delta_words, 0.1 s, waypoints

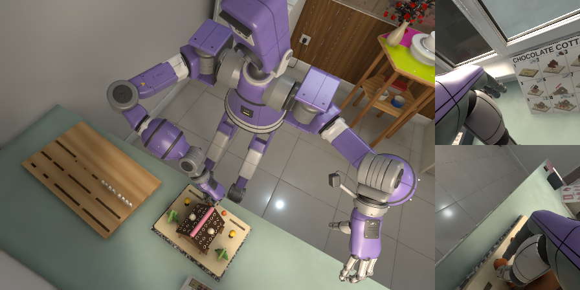R 120 1014 430, -7 98 -19, 93 0 -36, 3, tips 15 35 125, 16 60 126, 7 45 63, -10 43 56. L 386 661 177, 0 100 0, -3 0 100, 96, tips 15 12 123, 21 -106 124, 4 -106 125, -13 -107 122. Base. Camera 1057, 12 82 56, 99 -14 0

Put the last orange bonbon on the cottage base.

R down 4 cw 1 close 3t501513496i502488496m500500500r500499501 L up 1 tipaway 0 B501501500
